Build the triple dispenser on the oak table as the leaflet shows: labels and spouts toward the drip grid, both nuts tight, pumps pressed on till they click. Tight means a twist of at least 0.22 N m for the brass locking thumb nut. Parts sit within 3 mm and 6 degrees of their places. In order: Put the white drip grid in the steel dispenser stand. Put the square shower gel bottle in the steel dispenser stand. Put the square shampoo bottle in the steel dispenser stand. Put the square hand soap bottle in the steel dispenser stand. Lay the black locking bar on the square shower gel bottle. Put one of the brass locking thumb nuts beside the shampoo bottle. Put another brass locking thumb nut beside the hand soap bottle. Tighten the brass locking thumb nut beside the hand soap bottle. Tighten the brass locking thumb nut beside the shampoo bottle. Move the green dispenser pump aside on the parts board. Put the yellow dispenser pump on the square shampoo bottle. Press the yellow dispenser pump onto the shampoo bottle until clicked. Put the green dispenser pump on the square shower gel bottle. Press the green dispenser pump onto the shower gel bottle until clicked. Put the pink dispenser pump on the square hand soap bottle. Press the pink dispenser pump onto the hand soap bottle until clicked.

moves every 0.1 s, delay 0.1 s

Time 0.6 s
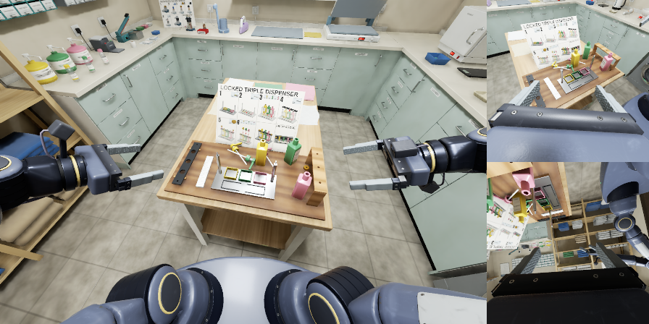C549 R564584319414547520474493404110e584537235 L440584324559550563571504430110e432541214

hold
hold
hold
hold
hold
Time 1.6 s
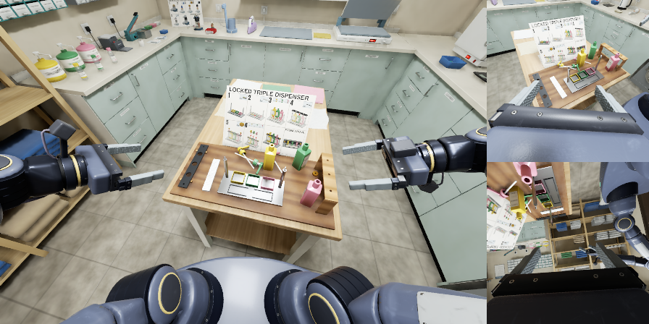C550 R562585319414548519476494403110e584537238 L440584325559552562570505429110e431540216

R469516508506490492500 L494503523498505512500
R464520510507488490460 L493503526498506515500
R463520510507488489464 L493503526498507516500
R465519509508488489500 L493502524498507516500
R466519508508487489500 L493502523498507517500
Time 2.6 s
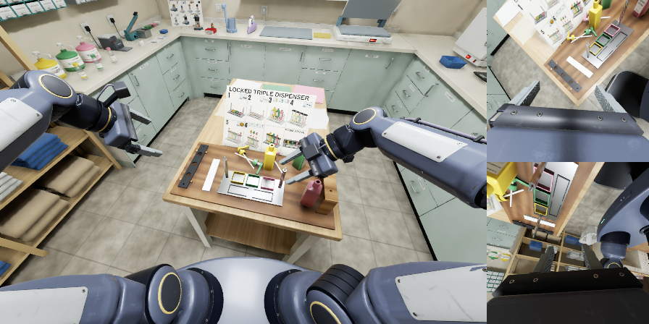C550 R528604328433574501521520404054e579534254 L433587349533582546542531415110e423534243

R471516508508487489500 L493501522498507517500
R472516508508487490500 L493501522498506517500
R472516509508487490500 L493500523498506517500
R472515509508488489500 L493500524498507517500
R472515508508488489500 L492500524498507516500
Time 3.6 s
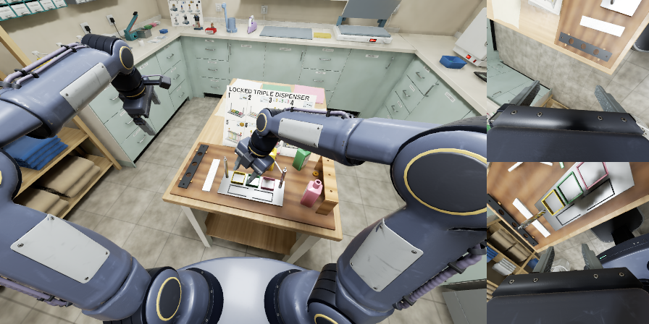C550 R497621338468595501572525435054e554532276 L425588374493593535502535407110e421537274

R472515509508488490500e465506514
R471515510508487490500
R470515511508487490500 L500499499
R469516511508488489500
R468517511508488489500 L501499499
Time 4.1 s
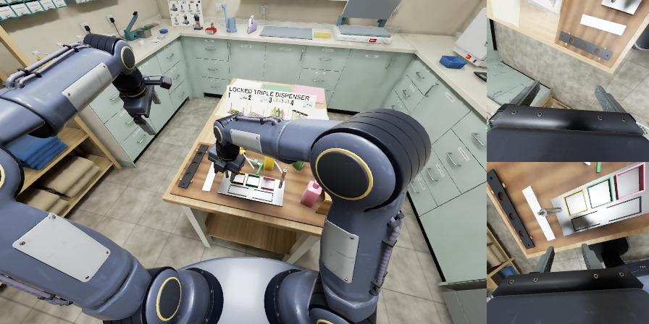C550 R481630344487599509589516457054e535536283 L425588374493593535502536407110e421537275

R466517512508487490500
R464517513508487490500
R466518513507488490500
R476519510506491493500
R486519508504495496500
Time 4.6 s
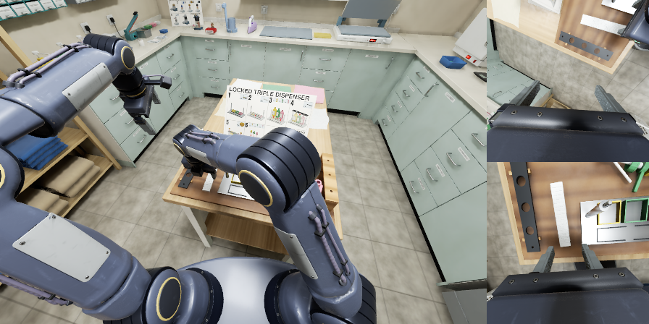C550 R462640351503598521598502480054e512547288 L425588374493593536503536407110e421537275

R496511504502498499500
hold
hold
hold
hold
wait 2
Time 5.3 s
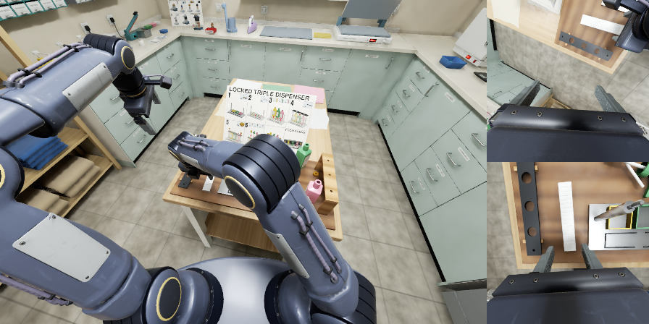C550 R460644353504597524599500483054e507551289 L425588374493593536503536407110e421537275

R502498498 L502498498
hold
hold
hold
R503511502
R504524504
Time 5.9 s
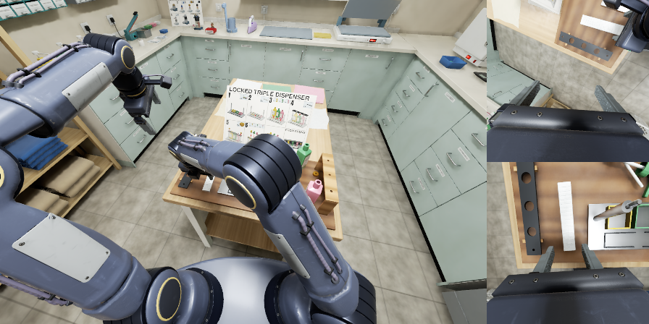C550 R460644353504597524599500483054e507551289 L426588373493593536503536407110e421537275

R504532506
R503532506
R503527505
R502519504
R501509502
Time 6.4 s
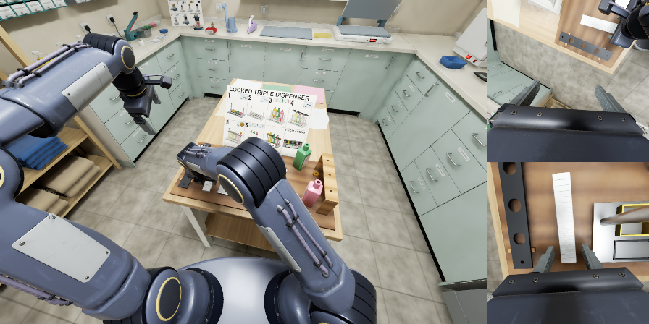C550 R462659356504597524599500483054e503558294 L426588373493593535503536407110e421537275

hold
R501499499
R501499499500500500460
R501499499500500500460
R501499499500500500460
hold
R501499499500500500460
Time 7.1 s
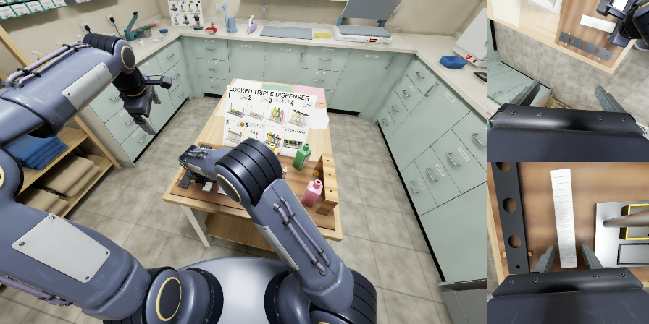C550 R462662357504597524599500483050e502559295 L426588373493593536503536407110e421537275

R501499499500500500464
R501497499
R502487498
R505476496501498500500
R513477488501491500500
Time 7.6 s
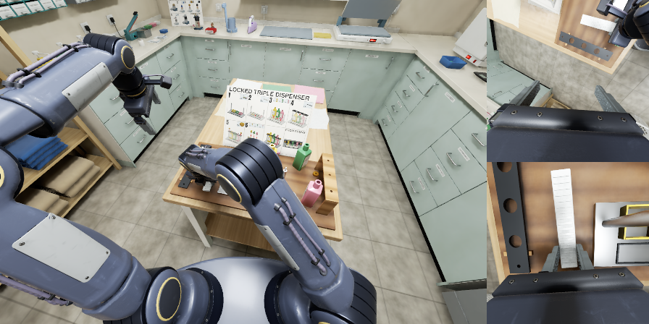C550 R462660357504597523599500483033e503558295 L426588373493593535503536407110e422537274

R521484481500484500500
R523490479500481500500
R523492480500481500500
R522494481500481500500
R522495481500481500500
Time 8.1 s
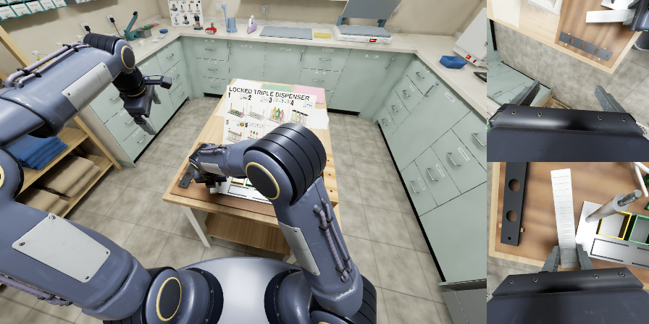C550 R471652348497597525599500510033e516546290 L426588373493593535503536407110e421537275

R522495483500481499500
R523495485500481499500
R524496487500481500500
R525497488500481500500
R525497490499481500500
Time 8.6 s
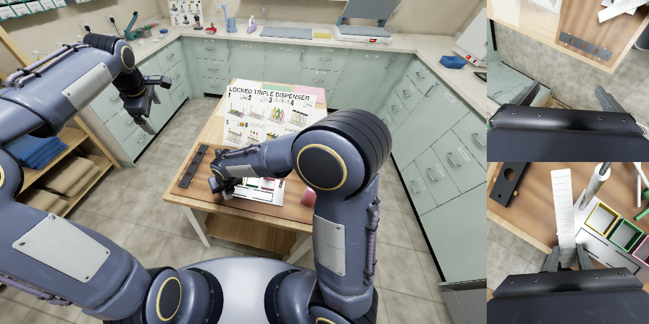C550 R483650340489597522589500545033e532539289 L426588374493593535503536407110e421537275

R525497493499482500500
R526498496500482500500
R526499498500481500500
R527500499500481500500
R527500501500481500500
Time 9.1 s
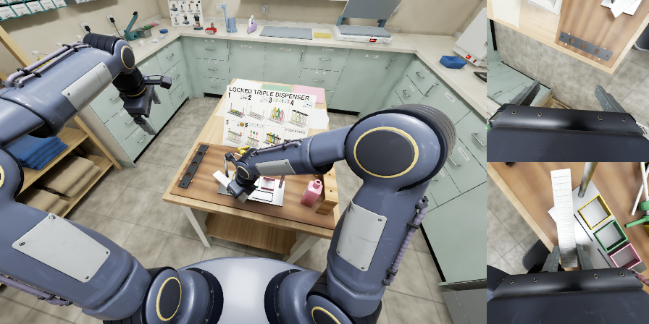C550 R497649337482597516568500574033e550538290 L426588374493593536503536407110e421537275

R528500503500481500500
R529500504500481500500
R530500504500482500500
R530502505500482500500
R524506504500486500500
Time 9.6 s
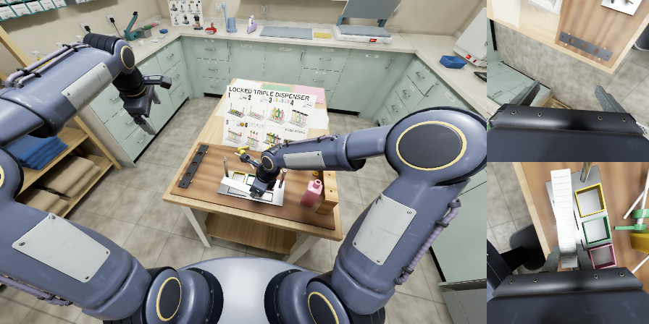C550 R512649339478597509538500593033e566540292 L426588373493593536503536407110e421537275

R517508502501491500500
R508506500501496500500
hold
hold
hold
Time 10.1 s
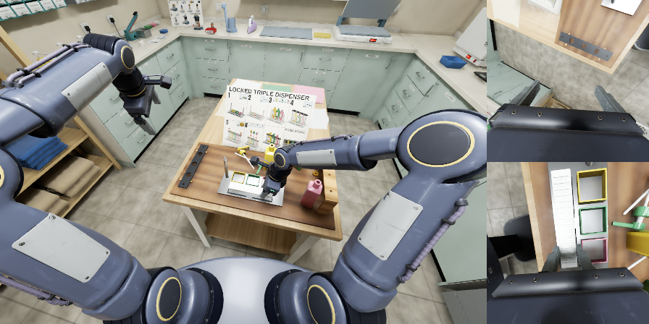C550 R520652340476597506523500597033e572543293 L425588373493593536503536407110e421537275

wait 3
R500499499500499500500
hold
R500500500
hold
hold
R500506499500501501500
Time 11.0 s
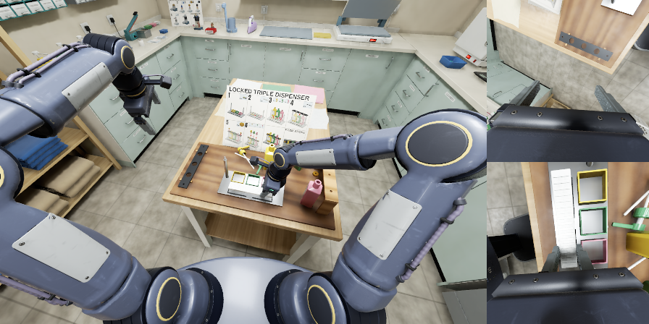C550 R519652341477597506523500597033e572543294 L425588373493593535503536407110e421537275

R499513499
R500515499500500501500
R500512499
R501506498
R500502498
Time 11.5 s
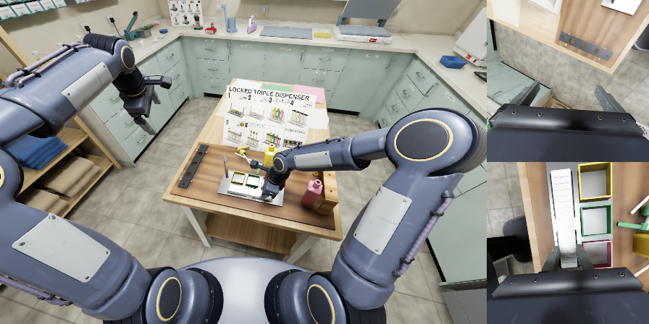C550 R519658341475597506523500597033e571545298 L426588373493593535503536407110e421537274

hold
hold
R500502498500500501510
R500502498500500501505
hold
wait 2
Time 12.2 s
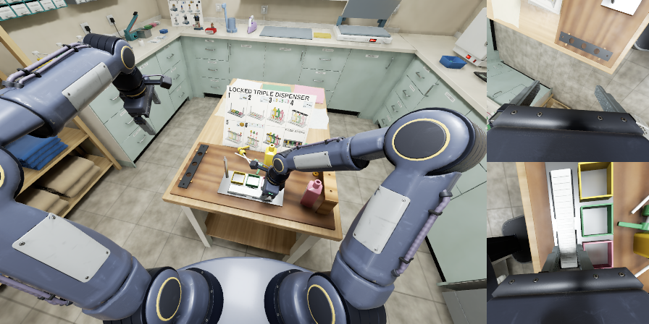C550 R519658341476597506523500597037e571545298 L426588374493593536503536407110e421537275

hold
R502492499
R504478498
R505463498
R504452498
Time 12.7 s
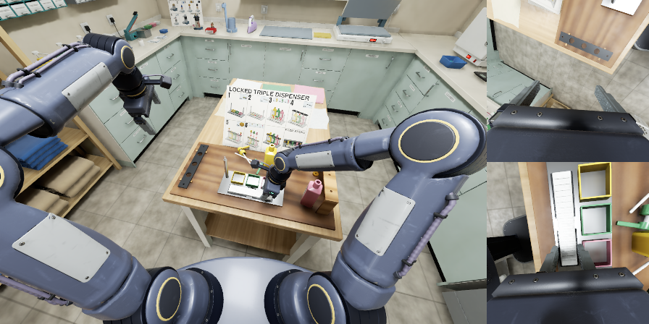C550 R520653340475597506523500597038e573542292 L425588373493593535503536407110e421537274

R503445500500501500500
R502444501
R509447506500504500532
R520455515501510501500
R532468523501515502500
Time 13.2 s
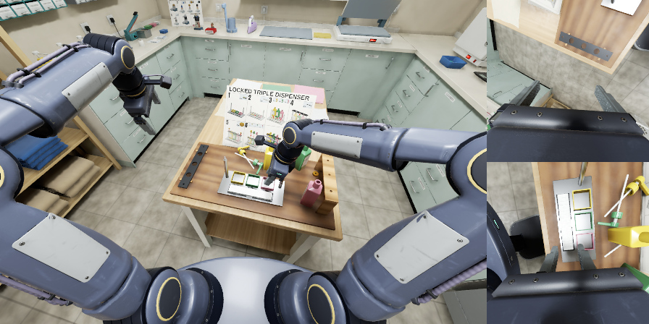C550 R523627342475597507526500597038e576537278 L426588374493593535503536407110e421537275

R541483529501518502500
R544495532501519502500
R545501532502519502500
R546502532502519502500
R545502531502518502500
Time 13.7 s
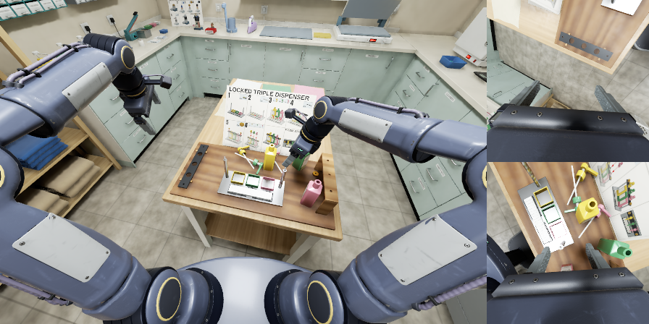C550 R546619359476595518559499581070e580538277 L425588374493593536503536407110e421537275

R545503532502518502500
R547503533502518502500
R539506528501514501500
R523511519501508500500
R510511511501505500500
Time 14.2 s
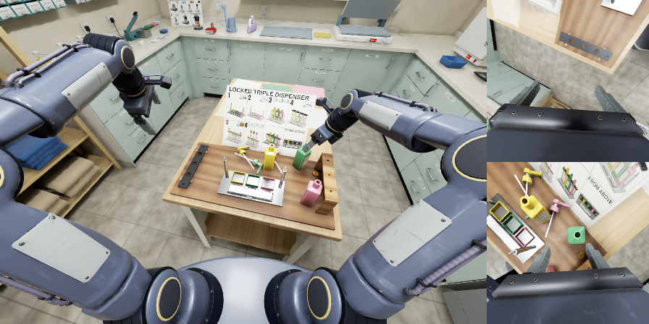C550 R567621374479594526579500562070e582542284 L425588373493593536502536407110e421537274

R503505504
hold
hold
hold
hold
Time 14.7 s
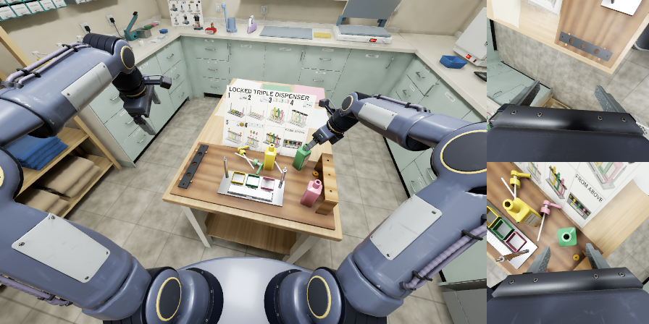C550 R570624378480594528581500558070e582543287 L425588373493593536503536407110e421537274

hold
R496511503500499500500
R493524507500498500500
R492532509500498500500
R493532509
R494527507
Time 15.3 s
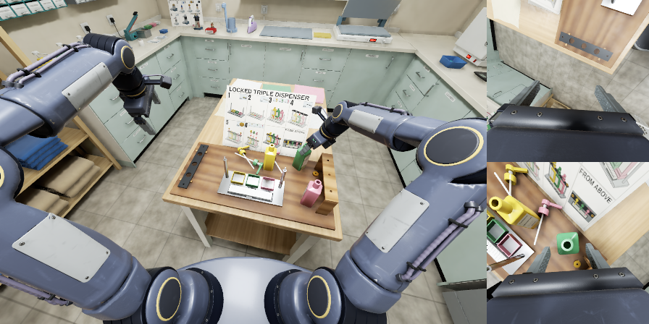C550 R567634381479594527580500560070e583546292 L425588373493593535503536407110e421537274

R496519505501500500500
R498509502
hold
hold
R500499499500500500460
R500500499500500500460
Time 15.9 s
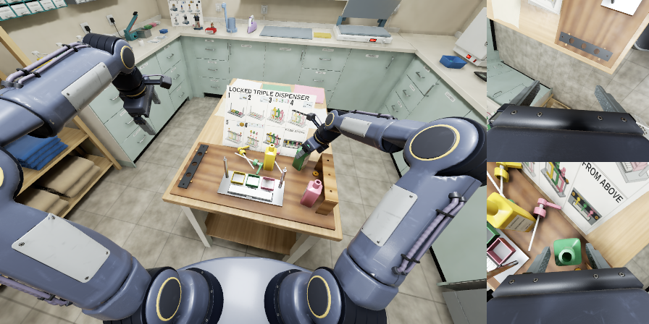C550 R566641383479594528580500560070e583549297 L425588373493593536503536407110e421537274

R500500499500500500460
hold
hold
R500499499500500500460
R500499499500500500490
R500499499500500500490
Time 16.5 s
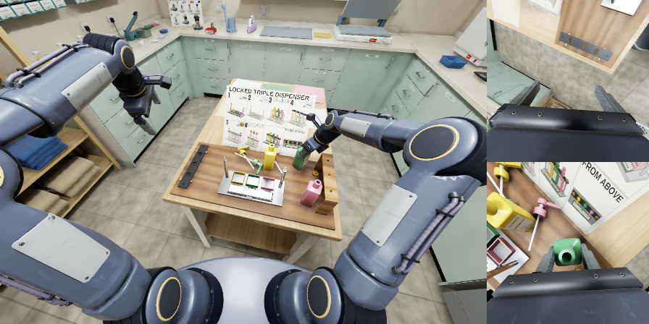C550 R566642383479594528580500560048e583550297 L425588373493593535503536407110e421537274

R500497499500500500490
R500485499500501500500
R500470499500502500500
R500456499501506500500
R499447499501510500500
R494445496500512500500
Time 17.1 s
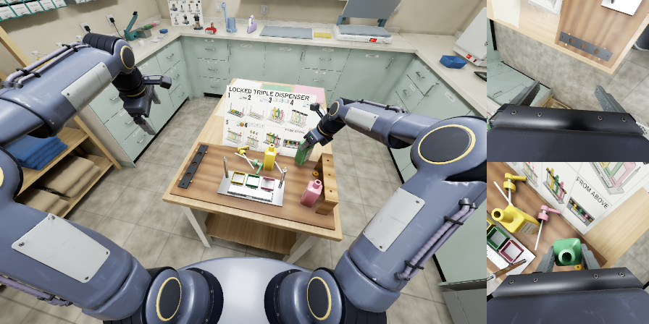C550 R566628383481594529584500555048e581546293 L425588373493593535503536407110e421537274

R485450493500513500500
R471466487500514500500
R459480482500514500500
R453491479500514500500
R452496478500515500500
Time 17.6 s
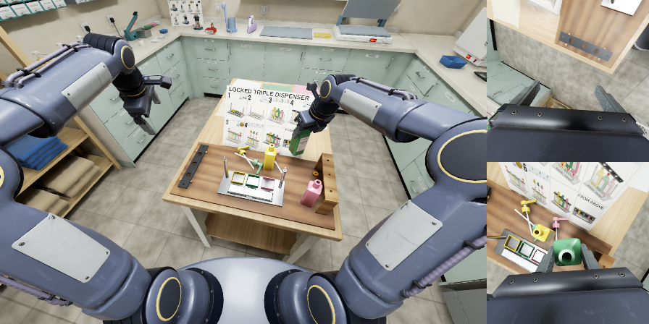C550 R549609376491594533596499529048e573537282 L425588373493593535503536407110e421537274

R451499477500515501500
R452499477500514501500
R452499478500514501500
R452500478500515500500
R453506477500515500500
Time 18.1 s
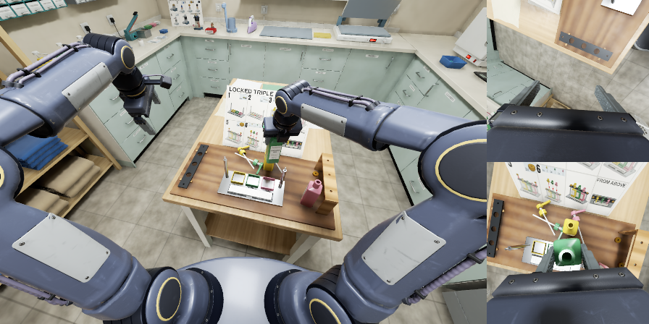C550 R525609365499594535600500505048e565534279 L425588373493593535503536407110e421537275

R459514480500514501500
R474531486500513501500
R488543493500511500500
R498540497499508500500
R500530498500505501500
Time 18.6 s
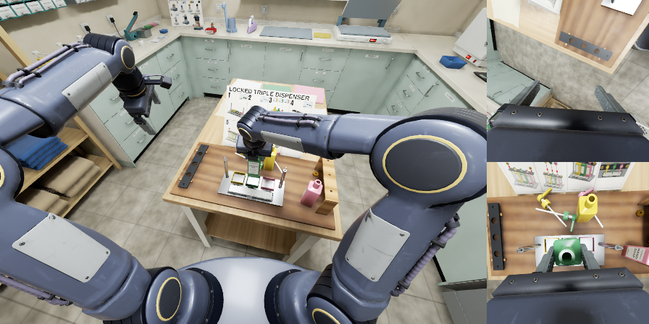C550 R510624358507594534598499481048e553535283 L426588373493593535503536407110e421537275

R502514499500503501500
R501503498500501500500
hold
hold
hold
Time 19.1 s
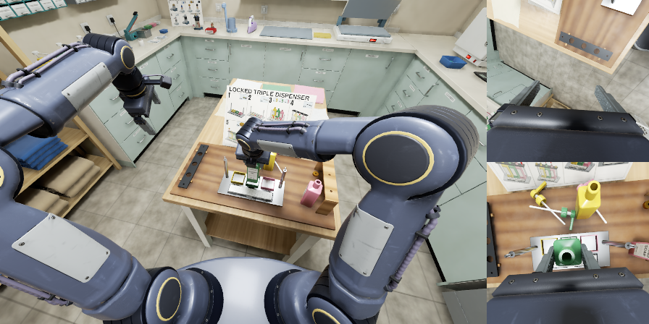C550 R510630358508594533597500477048e549536286 L426588373493593536503536407110e421537274

R502504499
R502509499
R502511498
R501511498
R500511499
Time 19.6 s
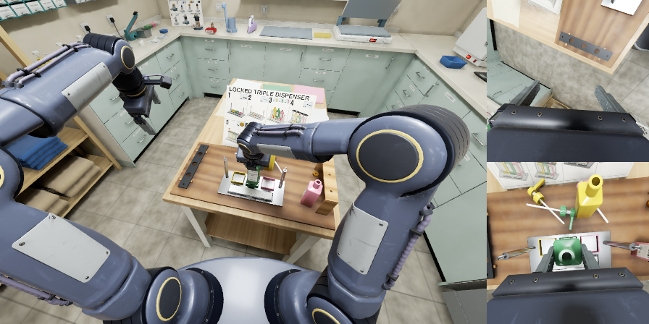C550 R511635358508594534597500477048e548536287 L426588373493593535503536407110e421537274

R500510499
R501505499
R501501498
hold
hold
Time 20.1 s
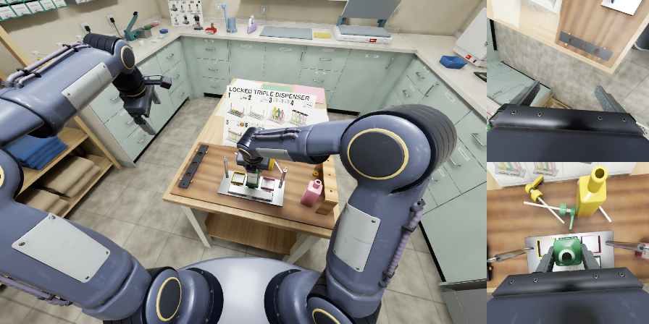C550 R511638358508594534597500478048e546537289 L426588373493593536503536407110e421537275

R501501499500500500510
R501501499500500500507
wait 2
R501501499
hold
R501497498
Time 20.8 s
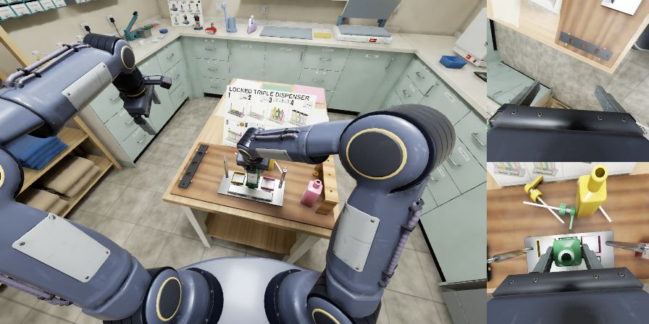C550 R511639358508594534597500478055e546537289 L426588373493593535503536407110e421537275

R500487495
R498475492500499500500
R498468491500494500500
R498468493500487500500
R499470496500483500500
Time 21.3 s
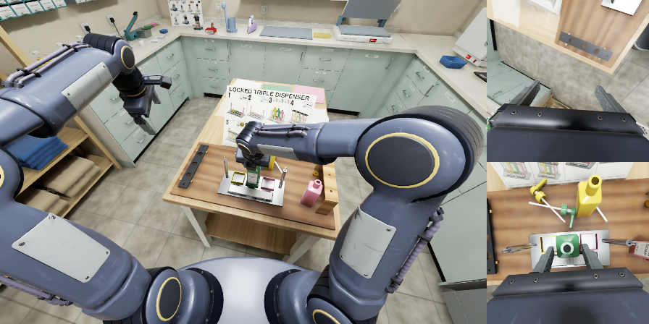C550 R510630356507594534598500481055e550535284 L426588373493593536503536407110e421537275

R500473498500482500515
R501476500500482500500
R503479503500482500500
R507483507500481500500
R511488510500482500500
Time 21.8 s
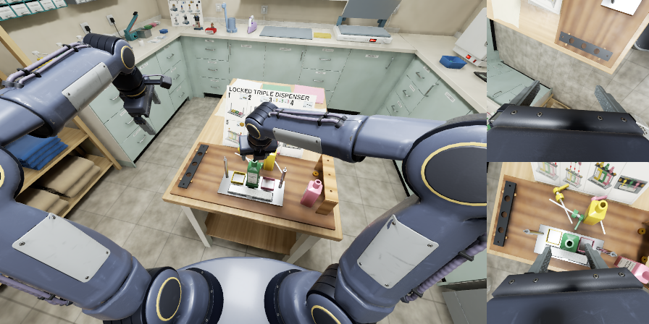C550 R510616356495594534599500515070e560534279 L426588374493593536503536407110e421537275

R513495511500482500500
R514500512500481500500
R515503512500481500500
R515504512500482500500
R514504512501482500500
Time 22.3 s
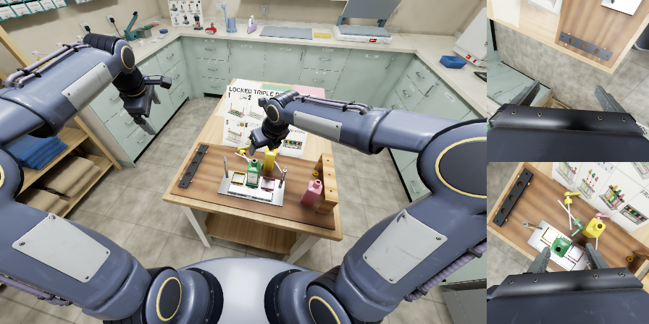C550 R516614362484594530588500548070e567536281 L426588374493593536503536407110e421537275

R514504512501482500500
R514505511500481500500
R515504512500481500500
R515504512500481500500
R516504512500482500500
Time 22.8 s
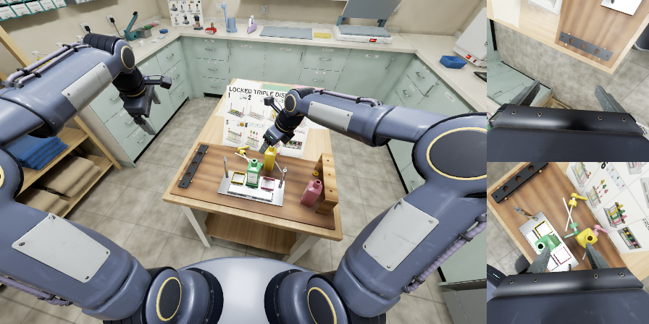C550 R524616369474594523566500575070e572539288 L426588373493593536503536407110e421537275

R516505512500482500500
R517505513501482500500
R518505514501482500500
R517506514500482500500
R510511511500487500500
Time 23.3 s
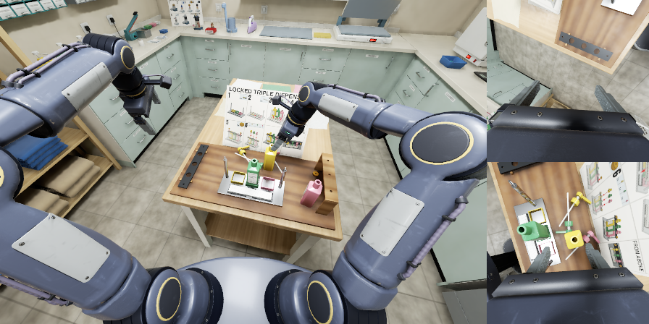C550 R533619377468594513537500593070e577546296 L425588373493593536503536407110e421537274

R504514507500492500500
R501509502
R500502500501499500500
hold
hold
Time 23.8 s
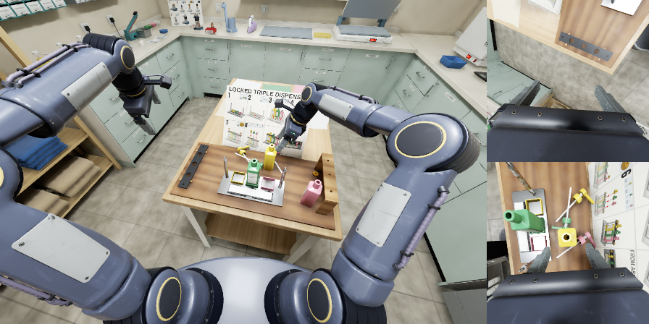C550 R536624380466594508524500597070e578551302 L425588373493593536503536407110e421537274

hold
R496512499
R491524500
R488532501499501499500
R488531502
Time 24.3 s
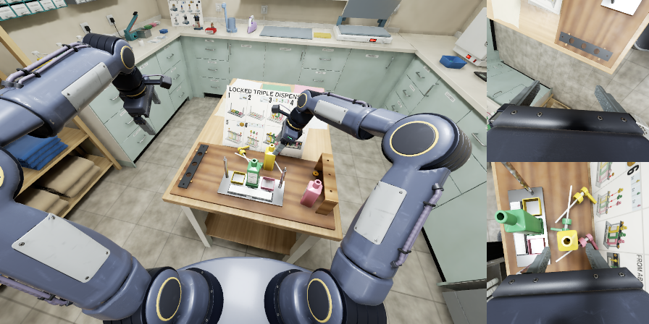C550 R533631381466594508524500597070e577552304 L425588373493593536503536407110e421537274

R490527501500500500500
R493519500
R497510500
R499503499
hold
